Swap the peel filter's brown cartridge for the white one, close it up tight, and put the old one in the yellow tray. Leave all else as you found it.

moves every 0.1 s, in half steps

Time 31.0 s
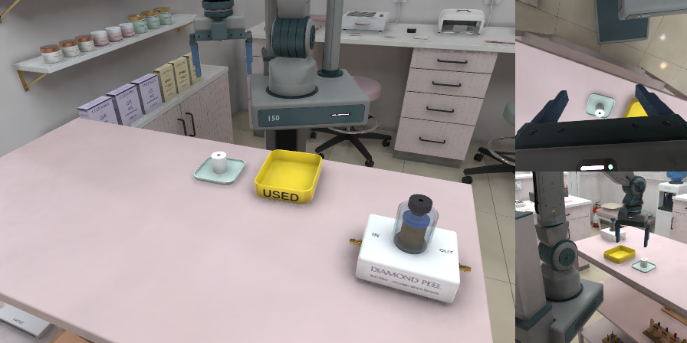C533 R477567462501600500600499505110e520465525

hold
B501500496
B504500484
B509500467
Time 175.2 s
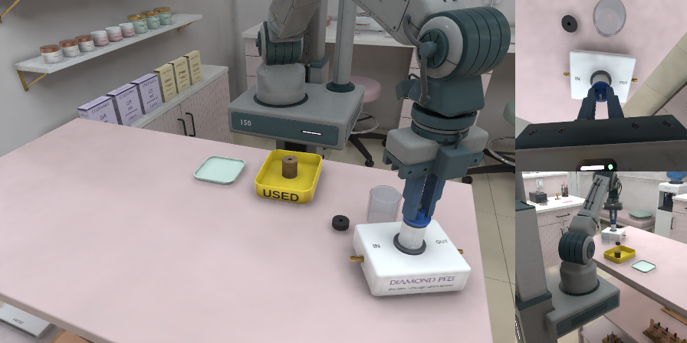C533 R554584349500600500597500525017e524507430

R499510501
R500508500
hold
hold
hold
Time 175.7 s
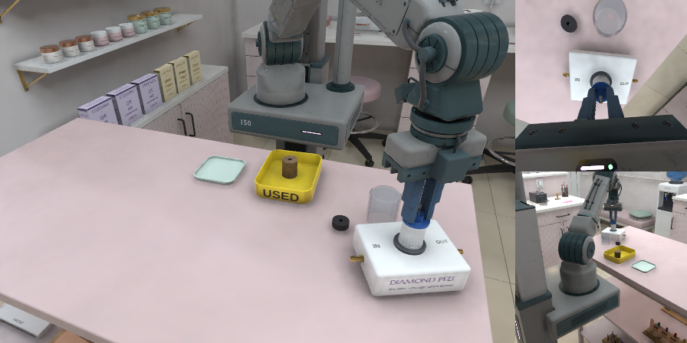C533 R554585350500600500597500525017e524508430

R500502500500500500518
hold
hold
hold
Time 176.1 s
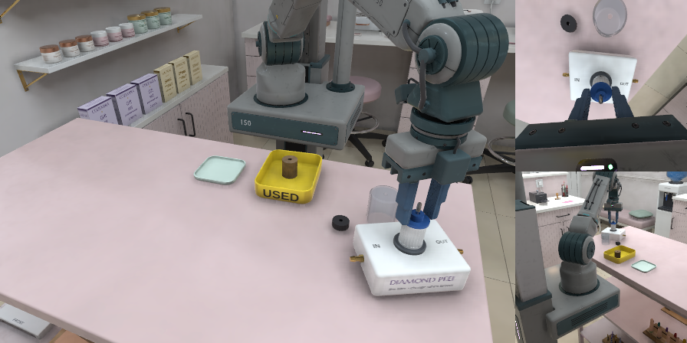C533 R554585350500600500597500525035e524508429

R500484500
R500458500
R500434506500500500514
R499422514
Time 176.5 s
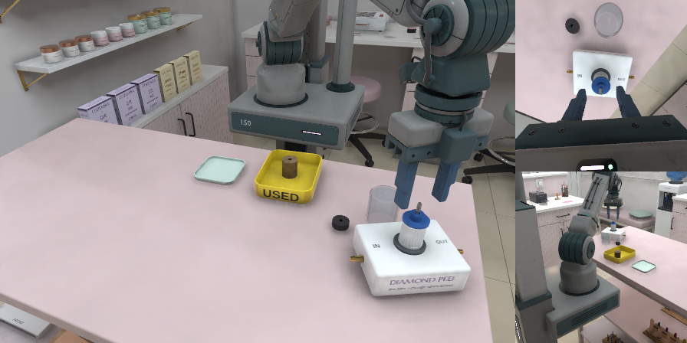C533 R554576350500600500597500525049e524506431

R498440534500500500516
R497474556
R497514575500500500510
R497544581
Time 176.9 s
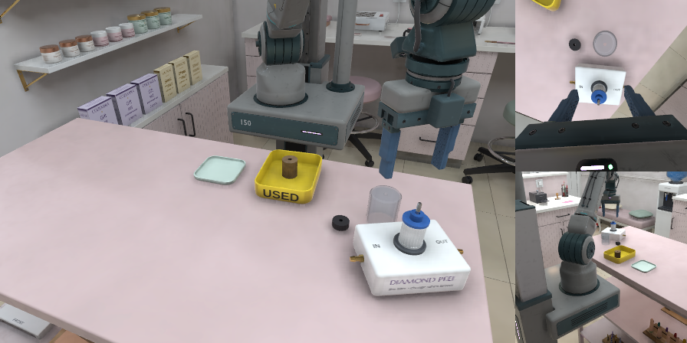C533 R553573362500600499597500525074e522495440

R497566581
R497576575
R498572561
R499560541
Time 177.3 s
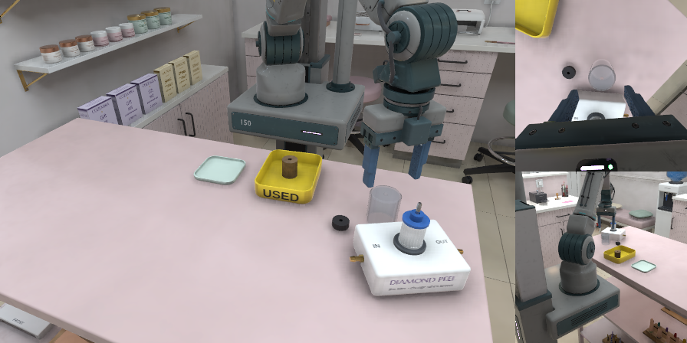C533 R553588376500600499597500525074e521488446

R500540521
R500518508
hold
hold
hold
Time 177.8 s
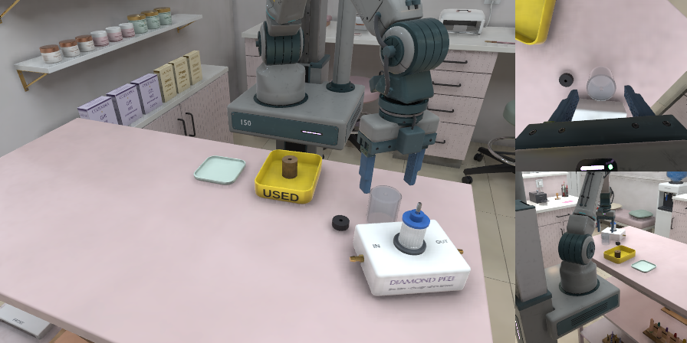C533 R552592378500600500597500525074e521489446

R500520500501500499496
R500540500
R500546500
R500538500
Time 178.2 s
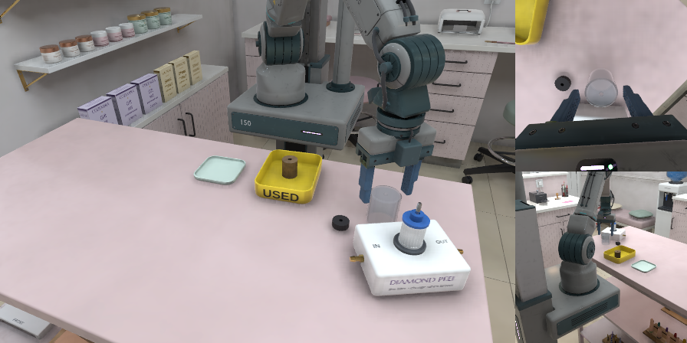C533 R553598378500600500597499525070e521491443

R499522501
hold
hold
hold
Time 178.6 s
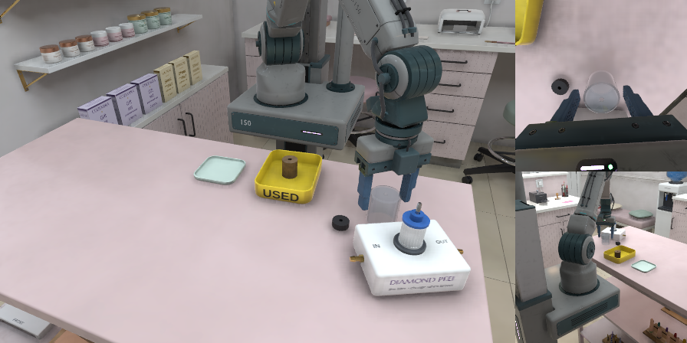C533 R552601378500600500597500525070e521492442

R500500500500500500460
R500496500499500501460
R500472500499500501460
R500442500500500500490
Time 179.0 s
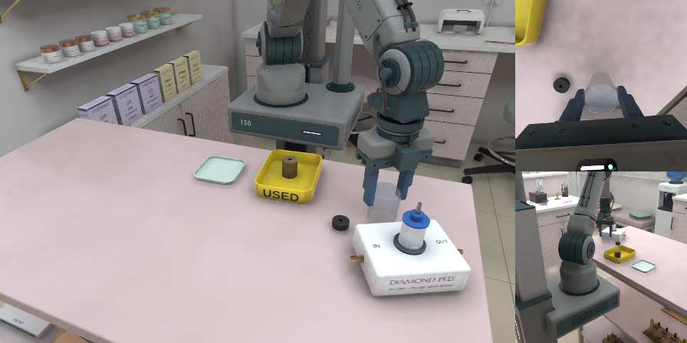C533 R553597378500600500597500525053e522491443

R500412497500500500490
R499398493500500500490
R501392480
R502396469
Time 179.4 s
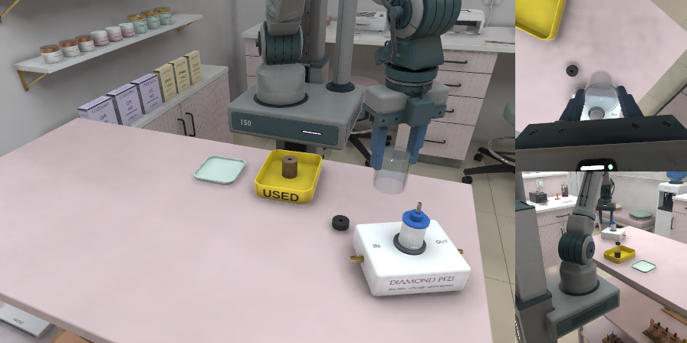C533 R553577375500600499597500525053e520486449

R501410448
R502426428
R502456407
R504484400
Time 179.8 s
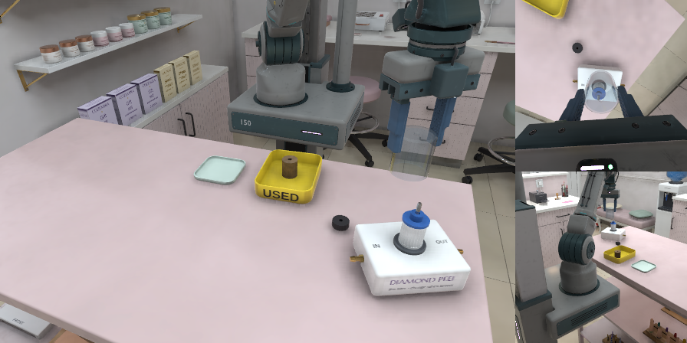C533 R553563360500600500597500525053e522492443

R502512415
R502522442
R500518470
hold
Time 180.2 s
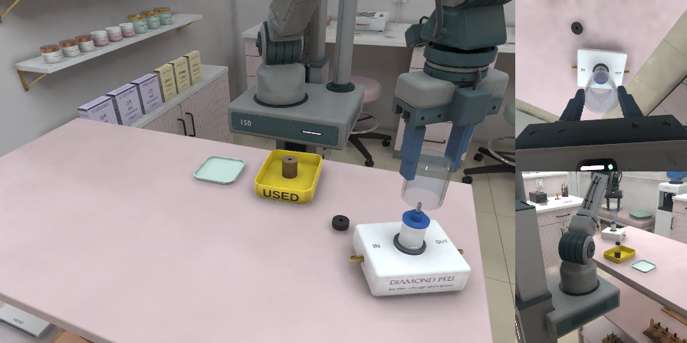C533 R554566349500600500597500525053e525504432

hold
hold
R499518501
R499538501
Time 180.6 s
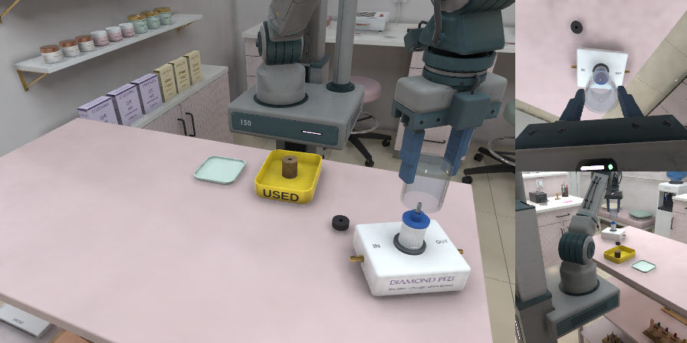C533 R554568349500600500597500525053e525504432

R499558501
R500564500
R501558501
R501542501
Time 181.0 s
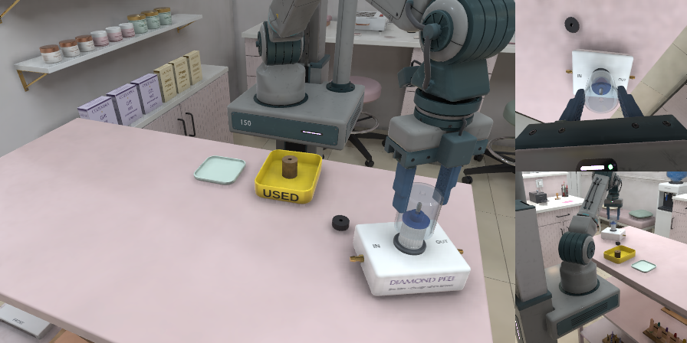C533 R554580349500600500597500525053e524506431

R500520500
R500506500
hold
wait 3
R499504501
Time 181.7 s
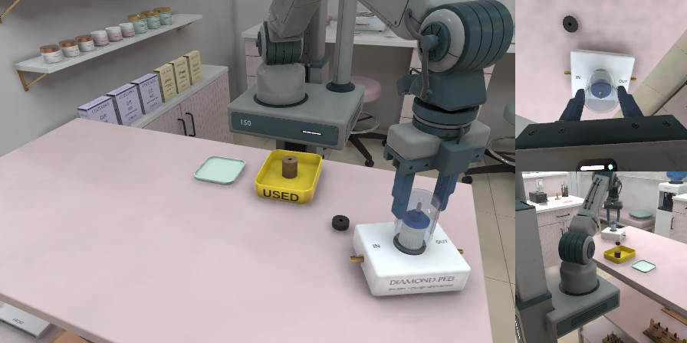C533 R554582349500600500597500525053e524507430

R499508501
R500510500
R500510500501502501500
R500510500
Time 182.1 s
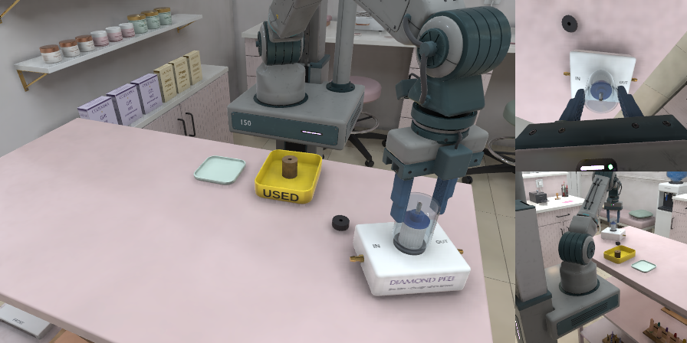C533 R554584349500600500597500524053e525507430

R500510500500500500500
R499510501
R499512501
R500512500
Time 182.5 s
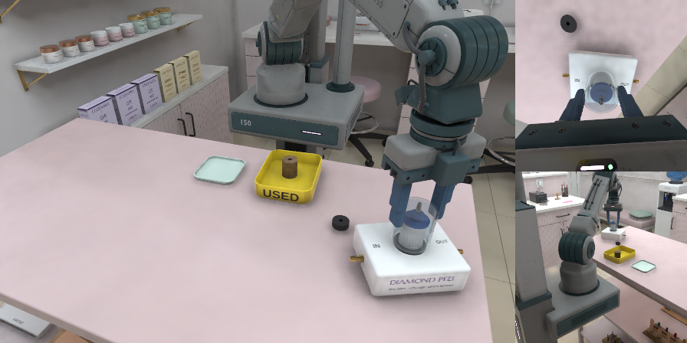C533 R554586349500600500597500524053e525508429

R500510500
hold
hold
R500502500500500500517
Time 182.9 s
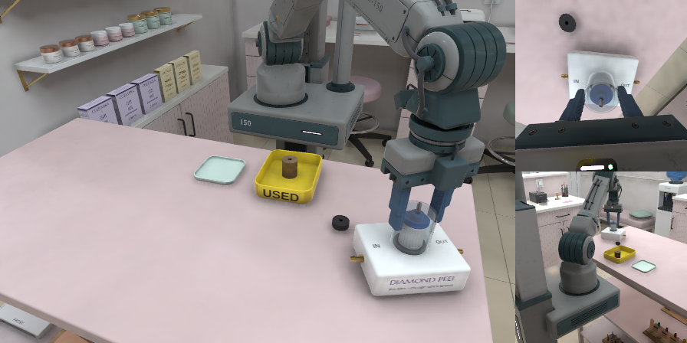C533 R554587349500600500597500524053e525508429

R500498500
R500476500
R500448500500500500497
R498420504
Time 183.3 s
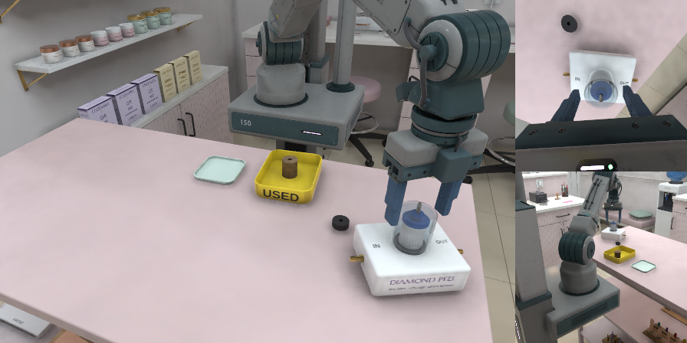C533 R554583349500600500597500524067e525507430

R495410507500500500492
R483422518
R471452531500500500494
R461496549
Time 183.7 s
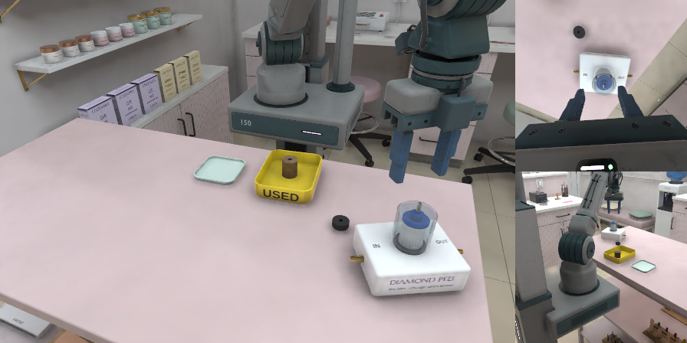C533 R551568353500600500597500524053e523500435

R453530558500500500495
R451558560
R455572554
R459580550
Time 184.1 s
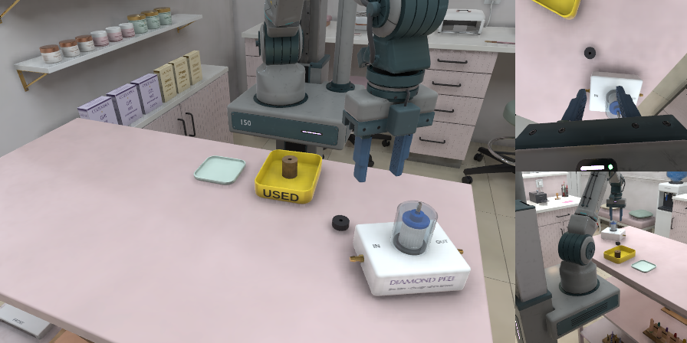C533 R541578364500600500597500524048e516491443

R462584545
R468588539
R474588531
R483574523
